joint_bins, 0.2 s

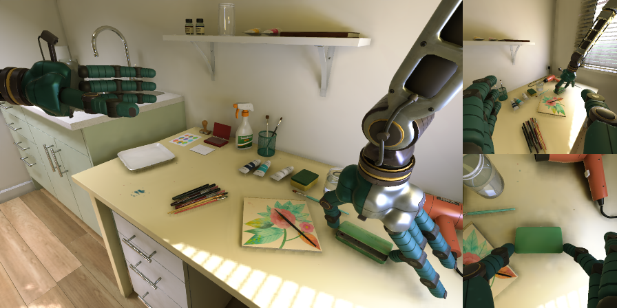R joints 16 59 2 99 81 -18 -4, 759 -302 46, 31 -5 -95, -17 -99 0, 120, tips 0 -78 231, 37 154 215, 0 70 234, -37 153 217. L joints 54 42 3 131 81 70 -97, 550 245 357, 68 -72 -9, -73 -69 -1, 202, tips 0 120 232, 37 -117 234, 0 -117 234, -37 -117 234. Torso joints 209. Camera 211 -279 492, 73 52 -45, 58 -81 1

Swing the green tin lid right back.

128 125 129 125 147 128 109 133 128 128 128 128 128 128 128 128 128 128 129 127 128 128 128 128 128 128 128 255 128 128 128 128 128 128 128 128 128 128 128 128 128
